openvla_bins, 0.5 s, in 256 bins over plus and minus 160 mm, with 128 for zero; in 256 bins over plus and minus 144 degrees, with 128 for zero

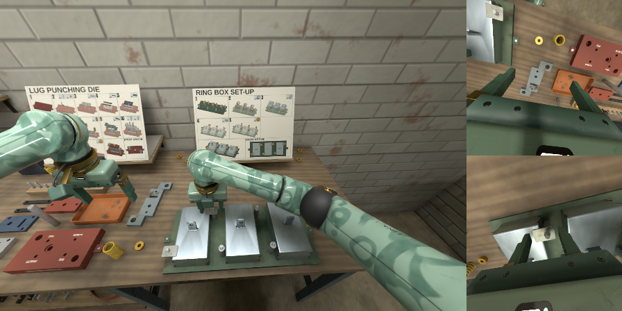R -75 182 543, 0 76 65, 100 -3 4, 54. L -337 116 435, -1 76 65, -100 3 -5, 110. Base. Camera 570, 0 -76 -65

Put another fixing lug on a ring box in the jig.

129 117 117 128 128 128 125 128 128 128 128 128 128 255 128 128 128
